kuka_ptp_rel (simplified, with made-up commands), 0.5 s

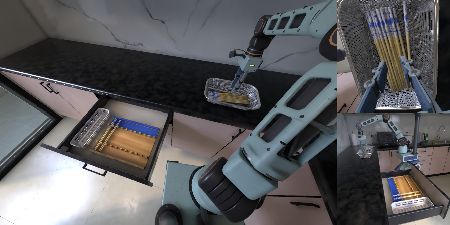R joints 42 34 38 83 -21 75 -89, 525 -151 916, -8 1 -100, 100 -4 -8, 32. Torso joints 223. Base. Camera -9 145 1349, 58 8 -81, 14 -99 0

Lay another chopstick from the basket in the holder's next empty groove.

PTP_REL {A1 -12.89, A2 16.21, A3 -4.58, A4 -23.44, A5 -2.00, A6 16.32, A7 7.21}
GRIP(10.0)
